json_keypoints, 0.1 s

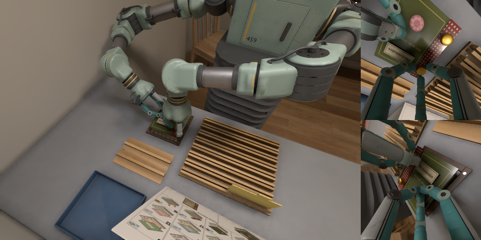R 418 -245 50, -5 74 -67, 5 -67 -74, 0, tips 0 -9 146, 7 2 147, -6 2 146. L 459 -161 57, 0 1 -100, -93 38 0, 28, tips 0 22 147, 19 -11 146, -19 -11 146. Base. Camera 770 4 588, -53 -26 -81, -47 88 2
{"right": {"points": [424.5, -333.8, 130.2, 417.8, -238.4, 57.0, 418.8, -251.8, 42.2], "thumb": [0.0, -9.0, 146.3], "index": [6.6, 2.3, 146.5], "middle": [-6.5, 2.4, 146.4]}, "left": {"points": [458.8, -162.1, 176.6, 437.1, -152.5, 56.6, 481.4, -170.5, 56.7], "thumb": [0.0, 21.9, 146.6], "index": [18.9, -10.9, 146.1], "middle": [-19.1, -11.1, 146.3]}, "base": [0.0, 0.0, 0.000]}

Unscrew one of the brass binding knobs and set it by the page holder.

{"right": {"points": [424.6, -333.5, 129.8, 417.9, -238.1, 56.6, 418.9, -251.5, 41.8], "thumb": [0.0, -4.6, 145.0], "index": [2.5, 0.2, 144.4], "middle": [-2.1, 0.9, 144.1]}, "left": {"points": [459.0, -162.2, 173.2, 439.0, -153.3, 53.2, 479.9, -169.9, 53.2], "thumb": [0.0, 17.9, 146.5], "index": [15.9, -8.9, 146.1], "middle": [-16.1, -9.1, 146.3]}, "base": [-0.1, 0.2, 0.001]}
